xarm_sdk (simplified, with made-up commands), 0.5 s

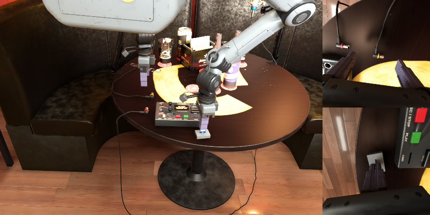R 230 -228 812, 0 0 -100, 92 39 0, 1. L 438 80 875, 0 0 -100, 98 20 0, 94. Camera -668 -276 1510, 80 20 -57, 25 -97 1
right.set_servo_cartesian([230.4, -227.8, 812.1, -179.8, 0.1, 112.7])
right.set_gripper_position(7)
left.set_servo_cartesian([438.1, 80.1, 875.0, -179.8, 0.0, 101.4])
left.set_gripper_position(850)

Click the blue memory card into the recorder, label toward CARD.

right.set_servo_cartesian([238.2, -224.0, 847.7, -179.7, 0.6, 91.2])
right.set_gripper_position(0)
left.set_servo_cartesian([438.2, 79.9, 875.0, -179.8, 0.0, 101.4])
